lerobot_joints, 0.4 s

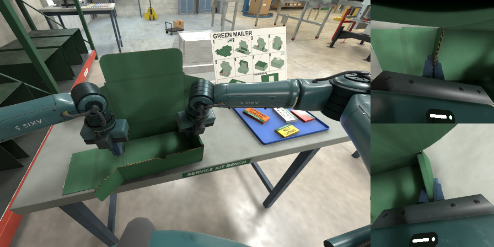R joints 86 39 -96 105 -113 75 -112, 506 -140 833, 32 2 -95, 4 -100 0, 9. L joints 84 32 -90 98 -100 85 -122, 482 111 837, 10 -1 -99, -15 -99 0, 2. Torso joints 312. Base. Camera 110 -20 1247, 73 -18 -66, -24 -97 0
{"right_j1.pos": 86.0, "right_j2.pos": 39.1, "right_j3.pos": -95.6, "right_j4.pos": 105.3, "right_j5.pos": -112.5, "right_j6.pos": 75.1, "right_j7.pos": -112.5, "right_grip.pos": 8, "left_j1.pos": 84.1, "left_j2.pos": 32.5, "left_j3.pos": -90.1, "left_j4.pos": 98.2, "left_j5.pos": -100.4, "left_j6.pos": 84.6, "left_j7.pos": -122.3, "left_grip.pos": 2, "t1.pos": 311.8, "forward.pos": 0.0, "left.pos": 0.0, "turn_left.pos": 0.0}

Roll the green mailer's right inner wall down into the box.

{"right_j1.pos": 85.4, "right_j2.pos": 40.0, "right_j3.pos": -96.9, "right_j4.pos": 109.6, "right_j5.pos": -121.1, "right_j6.pos": 73.2, "right_j7.pos": -107.1, "right_grip.pos": 0, "left_j1.pos": 84.0, "left_j2.pos": 32.2, "left_j3.pos": -90.2, "left_j4.pos": 98.1, "left_j5.pos": -100.4, "left_j6.pos": 84.6, "left_j7.pos": -122.7, "left_grip.pos": 3, "t1.pos": 311.2, "forward.pos": 0.1, "left.pos": 0.0, "turn_left.pos": 0.0}
